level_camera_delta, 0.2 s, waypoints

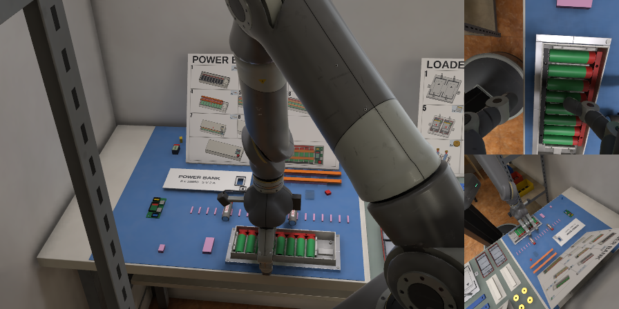R 36 821 816, -1 100 -2, 15 2 99, 66, tips 0 -47 174, 30 124 158, 0 42 172, -30 125 157. Base. Camera 860, -3 57 82, 100 5 0

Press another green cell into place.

R500514494494500500508t500500500i500501499m500508508r500500501
